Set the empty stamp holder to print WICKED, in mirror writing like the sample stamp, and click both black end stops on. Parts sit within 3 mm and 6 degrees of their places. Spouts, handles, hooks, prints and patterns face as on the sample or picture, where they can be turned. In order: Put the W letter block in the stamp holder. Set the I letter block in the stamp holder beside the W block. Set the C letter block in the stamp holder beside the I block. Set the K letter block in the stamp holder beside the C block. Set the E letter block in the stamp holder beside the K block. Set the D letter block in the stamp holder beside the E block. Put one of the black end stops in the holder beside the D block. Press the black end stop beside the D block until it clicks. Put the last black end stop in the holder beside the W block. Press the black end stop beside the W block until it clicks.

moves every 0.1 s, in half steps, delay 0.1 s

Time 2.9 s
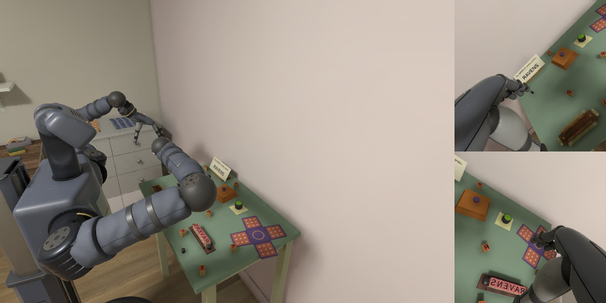C526 R470639455500600500593500537096t515488623i521606624m504606625r487607622l472604602e485589374 L409616520500600500407500463096t515512623i521394624m504394625r487393622l472396602e315603521

hold
R500496500 L500496500
R500488500e500488500 L500488500e500488500
R500476500e500476500 L500476500e498474499
R498464499e500464500 L501464498e498464499
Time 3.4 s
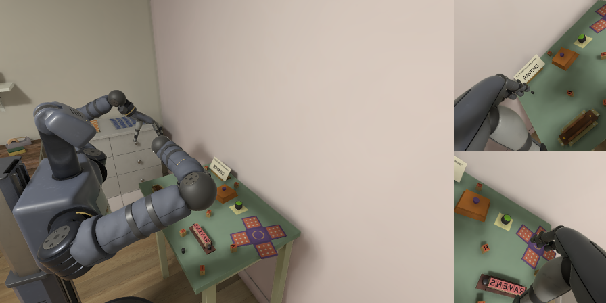C526 R470636455500600500593500537096t515488623i521606624m504606625r487607622l472604602e485586374 L409613520500600500407500463096t515512623i521394624m504394625r487393622l472396602e315601521

R499456497e500458500 L501454498e503460503
R501446498e498452499 L500446500e506456506
R500448500e498452499 L500448500e503456503
R500458500e500458500 L500458500e500458500
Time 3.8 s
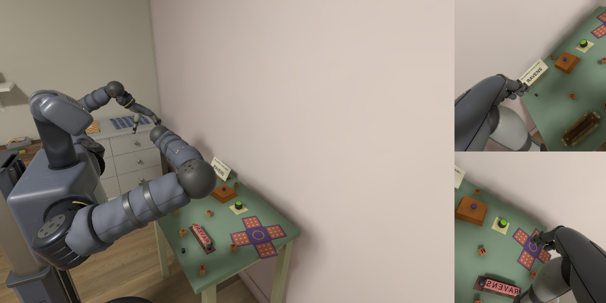C526 R470625455500600500593500537096t515488623i521606624m504606625r487607622l472604602e485576374 L409603520500600500407500463096t515512623i521394624m504394625r487393622l472396602e316591521

R500462500e500460500 L500462500e499460497
R500464500e500462500 L500464500e498462499
R500460500e500462500 L499460497e500462500
R500460500e500462500 L501460498e500462500
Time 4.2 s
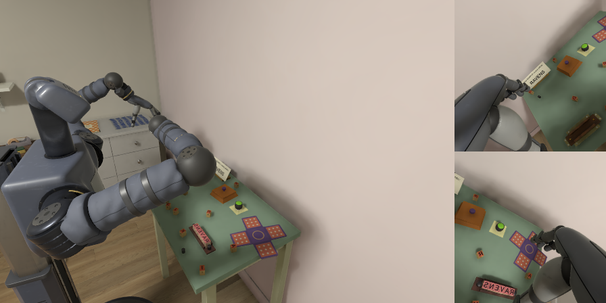C526 R470617455500600500593500537096t515488623i521606624m504606625r487607622l472604602e485568374 L409594520500600500407500463096t515512623i521394624m504394625r487393622l472396602e315583521

R500462500e500462500 L500462500e500462500
R500462500e500462500 L500462500e500462500
R500462500e500462500 L500462500e500462500
R501462498e500462500 L500462500e500462500
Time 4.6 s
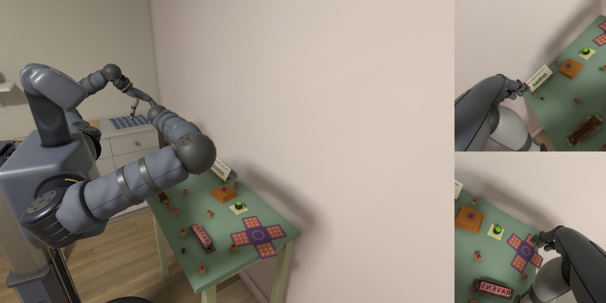C526 R470609455500600500593500537096t515488623i521606624m504606625r487607622l472604602e485560374 L409586520500600500407500463096t515512623i521394624m504394625r487393622l472396602e316575521

R501462498e502462501 L500462500e498462499
R500458500e500458500 L501458498e500458500
R500460500e500460500 L501460498e500460500
R500464500e500462500 L500464500e498462499
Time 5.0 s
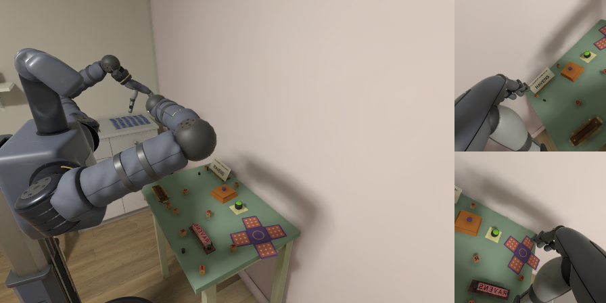C526 R470600455500600500593500537096t515488623i521606624m504606625r487607622l472604602e485551374 L409578520500600500407500463096t515512623i521394624m504394625r487393622l472396602e316566521

R500466500e502464501 L500464500e497462497
R500470500e502464501 L500468500e495462496
R499480497e502474501 L500480500e493470496
hold
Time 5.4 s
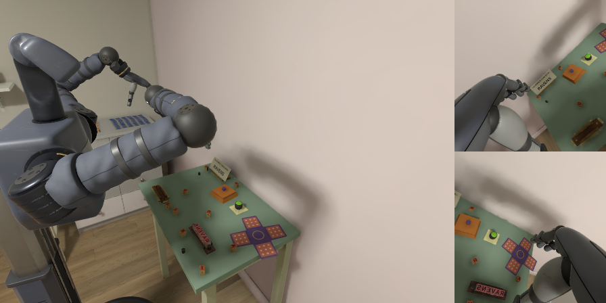C526 R469594455500600500593500537096t515488623i521606624m504606625r487607622l472604602e485544374 L409571520500600500407500463096t515512623i521394624m504394625r487393622l472396602e315558521

R500498500
hold
L500498500
hold
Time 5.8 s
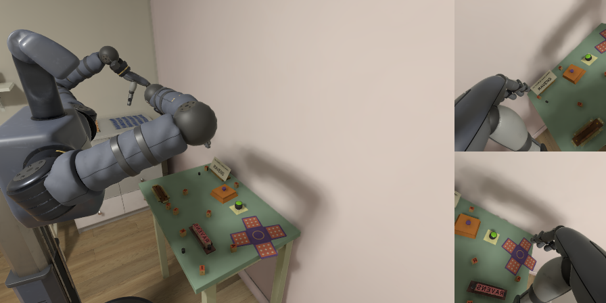C526 R470594455500600500593500537096t515488623i521606624m504606625r487607622l472604602e485544374 L409571520500600500407500463096t515512623i521394624m504394625r487393622l472396602e315558521

B501500502
B506500512
B514500529
L501500503 B522501547
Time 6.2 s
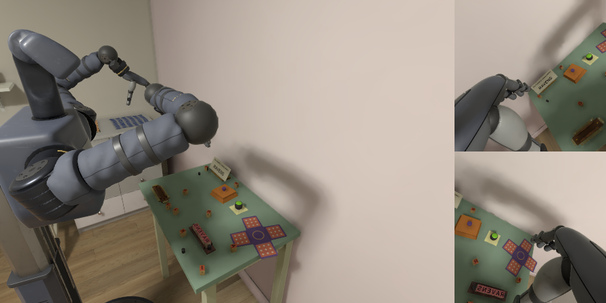C526 R469593459500600500592500540096t515488623i521606624m504606625r487607622l472604602e488544379 L406571521500600500409500459096t515512623i521394624m504394625r487393622l472396602e313558519

R504502508 B527501558
L502502507 B529502560
B527501554
B521501541
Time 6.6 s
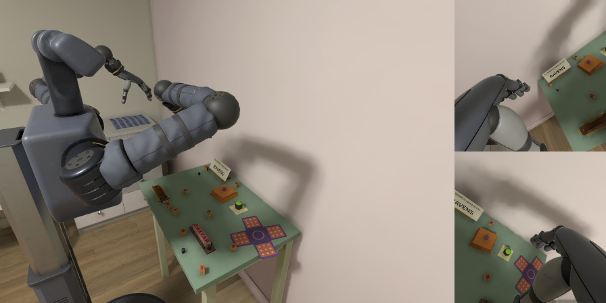C526 R469594483500600500582500557096t515488623i521606624m504606625r487607622l472604602e501544405 L396571533500600500418500443096t515512623i521394624m504394625r487393622l472396602e304558512

B511500523
L498498493
R499498491 L498498493
hold
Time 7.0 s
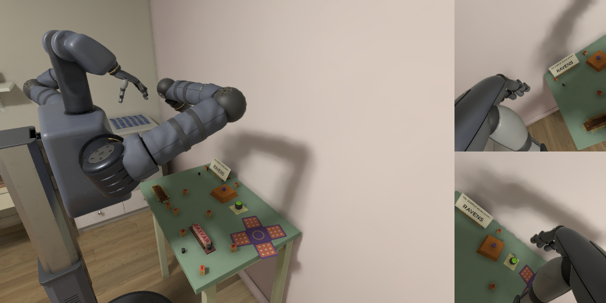C526 R468594485500600500581500559096t515488623i521606624m504606625r487607622l472604602e503544411 L393571533500600500419500441096t515512623i521394624m504394625r487393622l472396602e302558510

hold
hold
hold
hold
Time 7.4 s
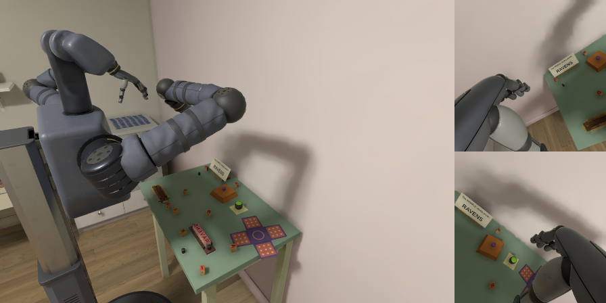C526 R469594485500600500581500559096t515488623i521606624m504606625r487607622l472604602e503544411 L394571534500600500419500441096t515512623i521394624m504394625r487393622l472396602e302558511

hold
hold
Li499500500m500507500r500502500
Li497500500m500533494r500520501l501508504
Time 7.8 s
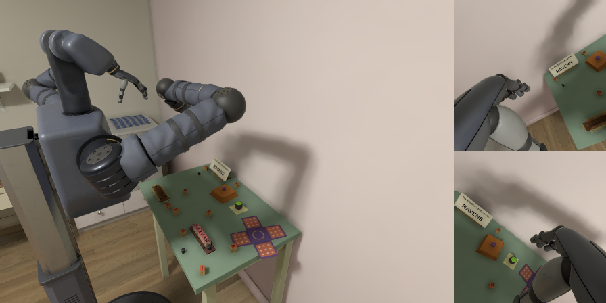C526 R469594485500600500581500559096t515488623i521606624m504606625r487607622l472604602e503544411 L394571533500600500419500441096t515512623i521394624m504395625r487393622l472396602e302558511

Li495500500m501556473r501552487l503537506
Li495500500m502552456r502563458l507561486
Lm502529460r502544447l507555457
Lm501509477r502516459l505528452
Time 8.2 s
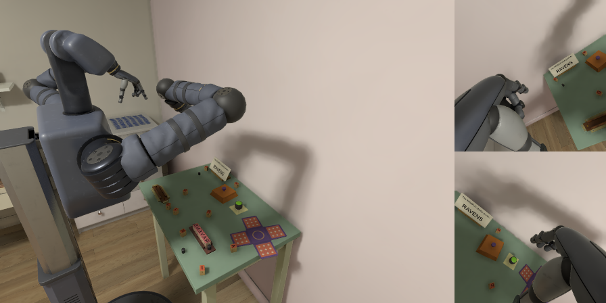C526 R468594485500600500581500559096t515488623i521606624m504606625r487607622l472604602e503544411 L393571533500600500419500441072t515512623i515395624m506456582r489460577l480461578e302558511

Lm501503492r501502485l501504471
Lm500501494l500499491
Lm500500496r500500498l500500497
Lr500499496
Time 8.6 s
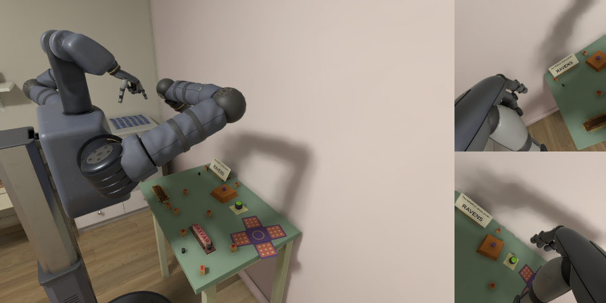C526 R469594485500600500581500559096t515488623i521606624m504606625r487607622l472604602e503544411 L394571533500600500419500441072t515512623i515395624m506457575r490461569l479461561e302558511

Lr500499497l500500499
hold
Lt500498500i500504501
L508506501500502500500t500490502i500515502
L519516500502506501500t500488501i500517501
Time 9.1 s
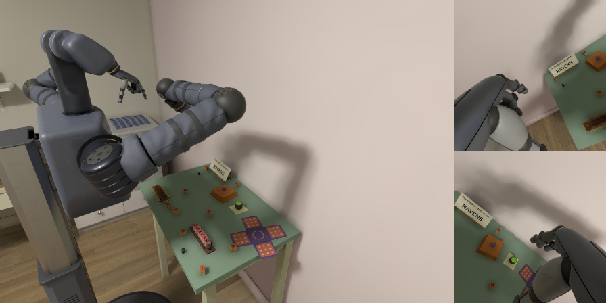C526 R468594485500600500581500559096t515488623i521606624m504606625r487607622l472604602e503544411 L395572533500600500419500442062t515507624i515404625m506457574r490460566l479461560e302558511

L540534501503512503500t500485501i500514501
L558550502507518504500t500489500i500511500
L577566504509524505500t500488500i500512500
L591578505509528505500t500488500i500511500
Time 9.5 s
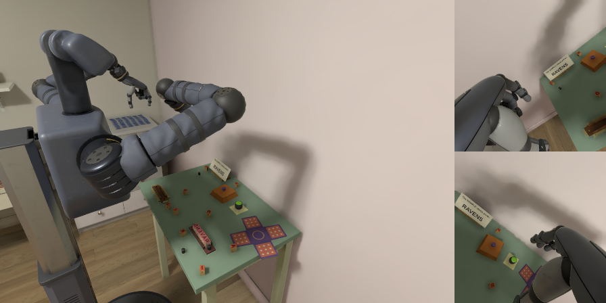C526 R468594485500600500581500559096t515488623i521606624m504606625r487607622l472604602e503544411 L405582534497600505412500452041t515493625i515418626m506457574r490460566l479461560e310560521

L597584505509530503500t500489500i500511500
L597584505511530504500t500490500i500505500
L597584505512532502500t500491500i500505500
L598584503512532502500t500495499i500509498m500500499r500500499
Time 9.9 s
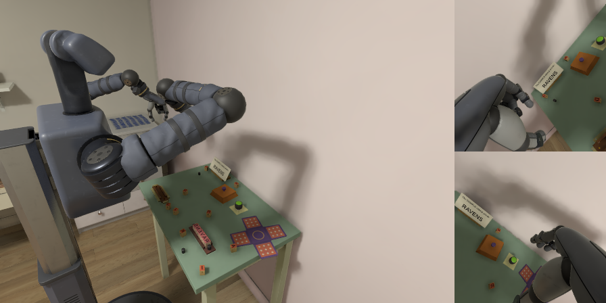C526 R469594485500600500581500559096t515488623i521606624m504606625r487607622l472604602e503544411 L426600535496599512404500474024t515481625i515427626m506457574r490460566l479461560e329576538

L596584504514530502500t500501500i500502500m500499500e593580537
L596584504515530501500t500496499i500505499
L597584505513530500500t501483496i502514496m500500498r500499498l500499498
L596584504513530500500t500499500i500499500m500500501r500500501l500499500
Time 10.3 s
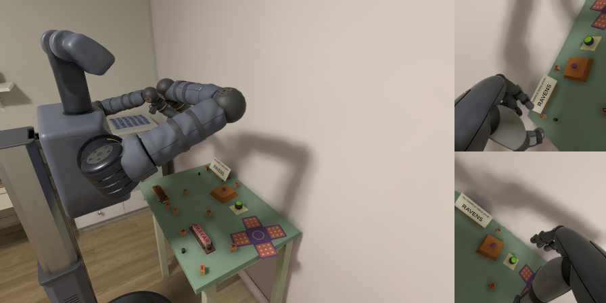C526 R469594485500600500581500559096t515488623i521606624m504606625r487607622l472604602e503544411 L447618535499598522400500496014t515474623i516436624m506456574r490460565l479461559e349593543

L595584506513532498500t500503501i499494501m500500501r500500501l500500501
L595584506513532498500l500501501
L595584506513530498500t500503501
L595584506514530496500
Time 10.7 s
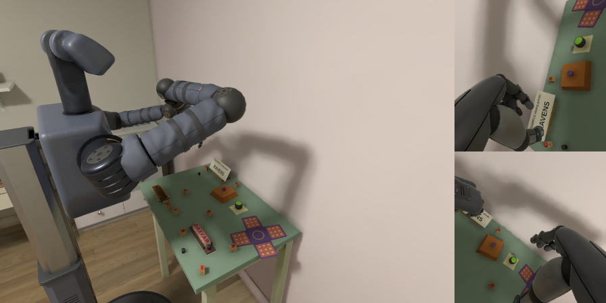C526 R469594485500600500581500559096t515488623i521606624m504606625r487607622l472604602e503544411 L468636536505595530402499519019t515477624i515430625m506456575r490460566l479461560e365605542

L594586508512530496500
L594586510512532496500
L594584510512532496500
L594584508513530494500
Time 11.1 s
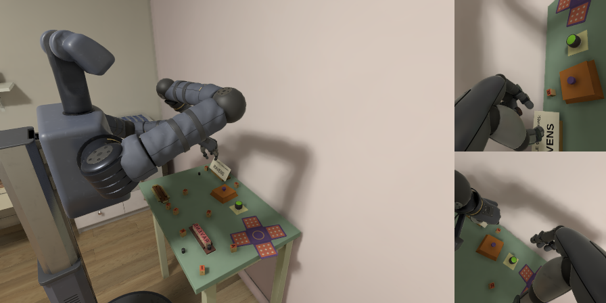C526 R469594485500600500581500559096t515488623i521606624m504606625r487607622l472604602e503544411 L488655537515593535409499541019t515477625i515430625m506456575r490460566l478461560e381614537

L594584508511530493500
L594584510511530491500
L585578511511528491500
L575572510509524492500
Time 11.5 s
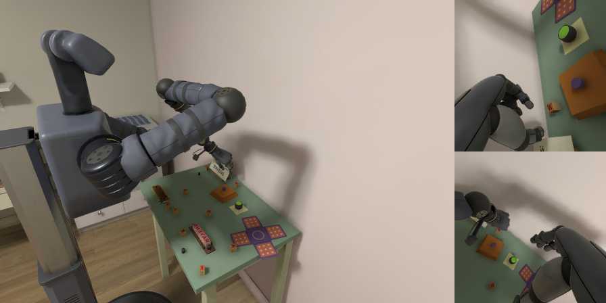C526 R469594485500600500581500559096t515488623i521606624m504606625r487607622l472604602e503544411 L508673538527589537420500560019t515477625i515430625m506456575r490460566l478461560e400618528

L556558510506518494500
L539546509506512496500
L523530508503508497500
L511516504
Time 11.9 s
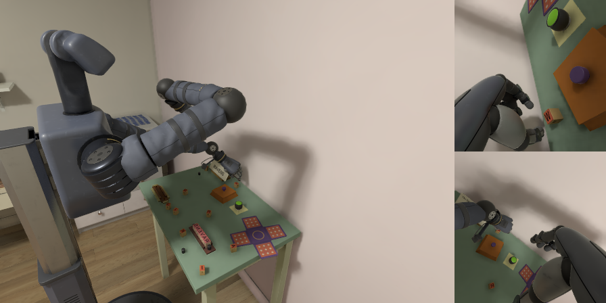C526 R469594485500600500581500559096t515488623i521606624m504606625r487607622l472604602e503544411 L518683538534587536427500568019t515477625i515430625m506456575r490460566l478461560e413619519

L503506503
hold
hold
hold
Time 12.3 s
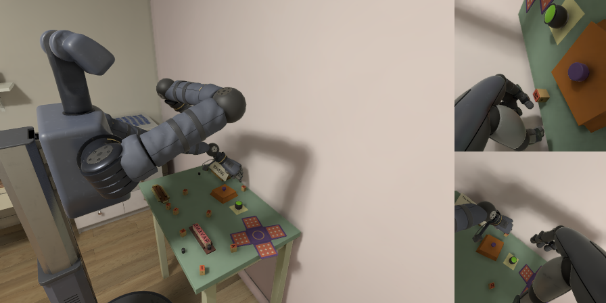C526 R469594485500600500581500559096t515488623i521606624m504606625r487607622l472604602e503544411 L519684539534587536427500568019t515477625i515430625m506456575r490460566l478461560e414620518

hold
B500500498
B500500488
L500500500 B500500476
L503500497 B500500472
R504500495 B500500482
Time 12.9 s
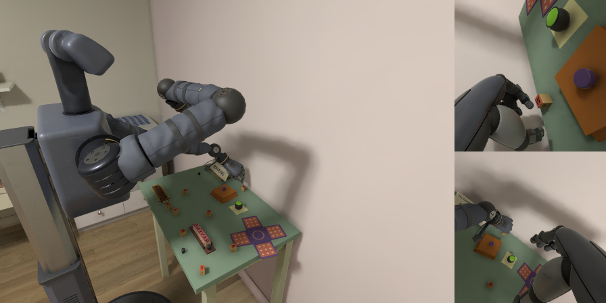C526 R472594482500600500584500555096t515488623i521606624m504606625r487607622l472604602e503544404 L524684533536587535430501571019t515477625i515430625m506456575r490460566l478461560e420619516

R501500498 L500500500
hold
hold
hold
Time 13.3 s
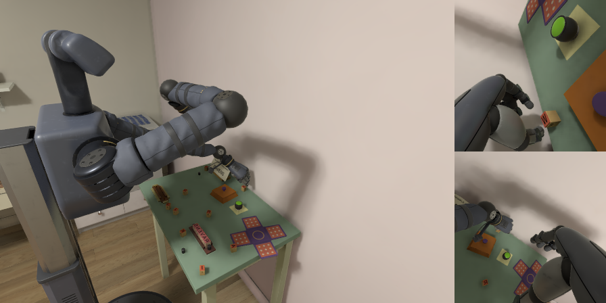C526 R473594480500600500585500553096t515488623i521606624m504606625r487607622l472604602e503544403 L527684530536587534431500573019t515477625i515430625m506456575r490460566l478461560e421619516

hold
L501498496
hold
hold
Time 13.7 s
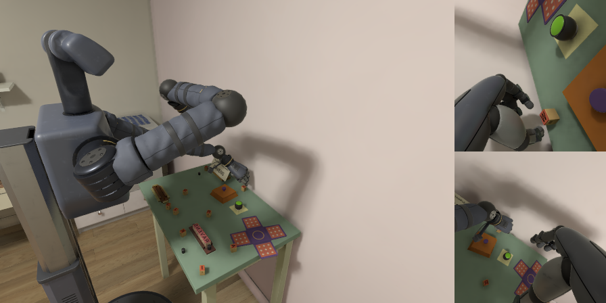C526 R474594480500600500585500553096t515488623i521606624m504606625r487607622l472604602e503544403 L527684530536587534431500573019t515477625i515430625m506456575r490460566l478461560e421620516

L503504503500496500500
L509510505500494500500
L511514504
L507518504
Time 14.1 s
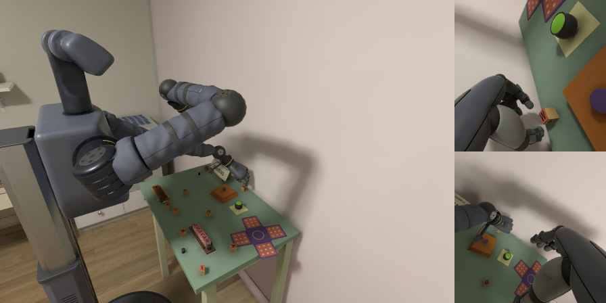C526 R473594480500600500585500553096t515488623i521606624m504606625r487607622l472604602e503544403 L528686531535587535429500571019t515477625i515430625m506456575r490460566l478461560e423619514

L504524501
L500528500t500494500i500503500
L498524499t500493500i501511500
L498516499
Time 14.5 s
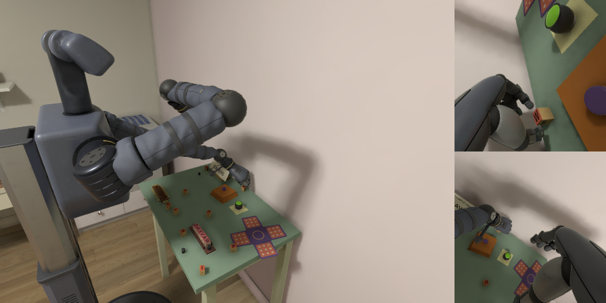C526 R473594480500600500585500553096t515488623i521606624m504606625r487607622l472604602e503544403 L528691531535587535429500571016t515474625i515431625m506456575r490460566l478461560e427619509

L500508500t500495500i500505500
Lt500496499i500502499
Lt501488497i501508497m500500497r500500498l500499498
Lt502483494i502516494r500500497l501500497
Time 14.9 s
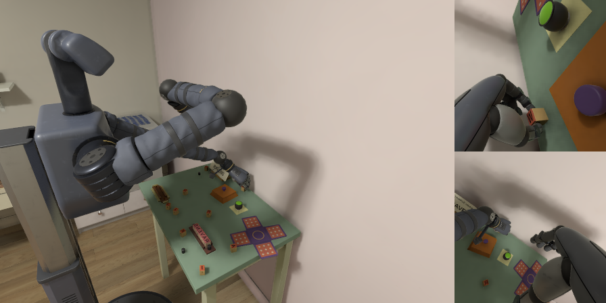C526 R473594480500600500585500553096t515488623i521606624m504606625r487607622l472604602e503544403 L528692531536587535429500571010t515471625i515437626m506456575r490460566l478461559e428619508

Lt502482494i503518494m500500497l501499497
Lt502482494i503519494m500500497r500500497l501499497
L500496500i503518494m500500497r500500497
L500478500m500500497l500500498
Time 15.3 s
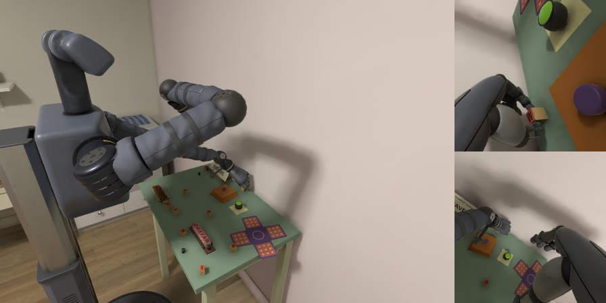C526 R473594480500600500585500553096t515488623i521606624m504606625r487607622l472604602e503544403 L528692531535587535429500571008t515469624i515438625m506456571r490460562l479460556e428619508

L498460499500498500500m500500497r500500497l500500498
L486448498500494500500
L468448494500488500500m500500497r500500497l500499498
L445458488500480500500
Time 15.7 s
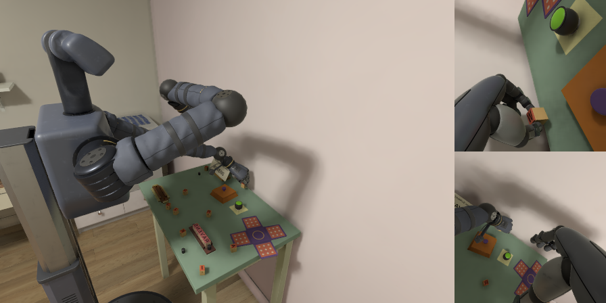C526 R473594480500600500585500553096t515488623i521606624m504606625r487607622l472604602e503544403 L526684531534587536427500569008t515469624i515438625m506456567r491460559l479460553e418620518

L425470479500474500500m500500497r500499498l500499498
L404484472498466499500
L388494469498458499500m500500497l500499499
L382498469498454499500m500499498r499499499
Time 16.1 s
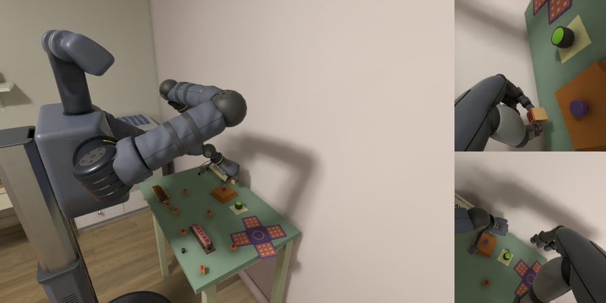C526 R473594480500600500585500553096t515488623i521606624m504606625r487607622l472604602e503544403 L505679527524587544412500548008t515469624i515438625m507456564r491459557l478459551e395625527

L381496471500454500500
L382496474500454500500
L382498474500454500500r500498499
L380500473499454502500
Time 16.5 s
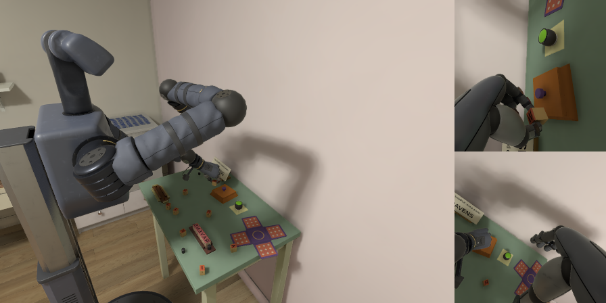C526 R473594480500600500585500553096t515488623i521606624m504606625r487607622l472604602e503544403 L482678522511587549402500521008t515469624i515438625m507455563r490458557l478458551e374633524

L380500473499454502500
L380500473499454502500
L380502473499454502500
L378502472501452503500e431506467
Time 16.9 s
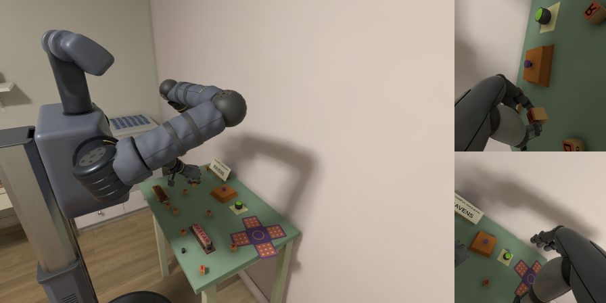C526 R473594480500600500585500553096t515488623i521606624m504606625r487607622l472604602e503544403 L455678517494587549401501488008t515469624i515438625m507455563r490457556l478458551e356636517

L380504473501454503500e435502468
L394510478499458502500
L409520483499464502500
L431526486501474503500
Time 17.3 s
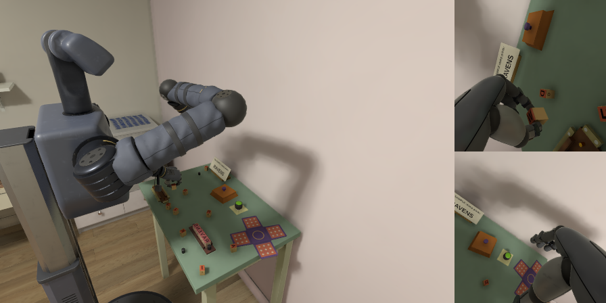C526 R473594480500600500585500553096t515488623i521606624m504606625r487607622l472604602e503544403 L431679513480587545409501458008t515469624i515438625m507455563r490457556l478458551e343636511

L453528489501482503500
L473524493499490502500
L486518498499494502500
hold
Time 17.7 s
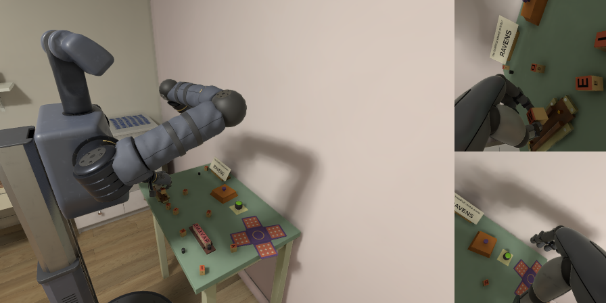C526 R473594480500600500585500553096t515488623i521606624m504606625r487607622l472604602e503544403 L421684511474587543415500447008t515469624i515438625m507455563r490457556l478458551e338636508

hold
hold
L500512500500502500500
L500520500
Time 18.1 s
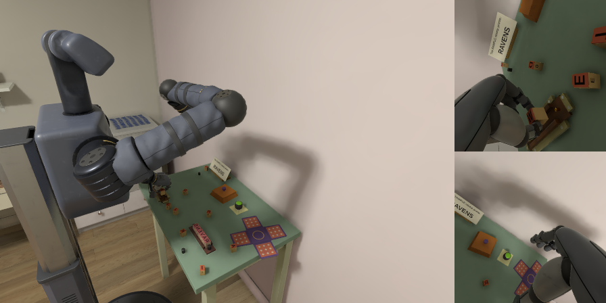C526 R473594480500600500585500553096t515488623i521606624m504606625r487607622l472604602e503544403 L421685511474587542415500447008t515469624i515438625m507455563r490457556l478458551e338636508

L498522499500502500500
L500518500
L500514500
L500510500t501487496i503514495
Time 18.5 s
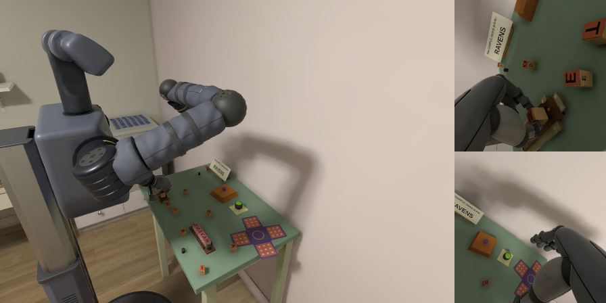C526 R473594480500600500585500553096t515488623i521606624m504606625r487607622l472604602e503544403 L421689511474587543415500448008t515469624i515438625m507455563r490457556l478458551e338636507

L500508500t500495499i501505499
L500506500t500501500i500499500
Lt500502500i499498500
Lt500503500i499496500
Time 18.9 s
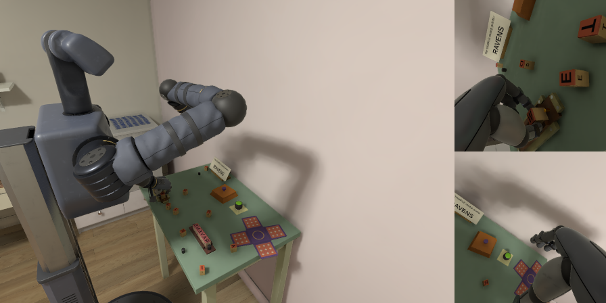C526 R473594480500600500585500553096t515488623i521606624m504606625r487607622l472604602e503544403 L421691511474587543415500448011t515471624i516437625m507455563r490457556l478458551e338637507

Lt500504500i499496500
Lt500505500i500493500m500501505r500502504l501502502
Lt500503500i500493500m500501504r500501503l500501502
Li500496500m500501508r500502507l501502506
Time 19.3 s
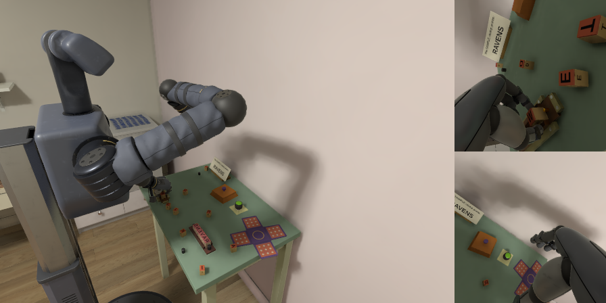C526 R473594480500600500585500553096t515488623i521606624m504606625r487607622l472604602e503544403 L421691511474587543415500448019t515476624i515430625m507456566r490458559l479459553e338637507

L500498500i500499500m500501507r500500504l500501504
L500488500i500501500m500500506r500500504
L501476498500502500500m500500502r500500502l500500502
L506474487498506499500m500500502r500500502
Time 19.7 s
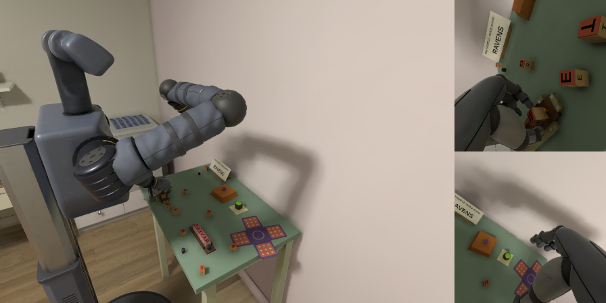C526 R473594480500600500585500553096t515488623i521606624m504606625r487607622l472604602e503544403 L421689511474587543415500448019t515477624i515429625m507456573r490459563l478460557e338636507

L515476473496514499500l500500502e508498509
L527482450494526498500r500500502e510502508
L540488429491538495500r500501501e514506502
L552494408487548496500r500501501l501500501e520512498
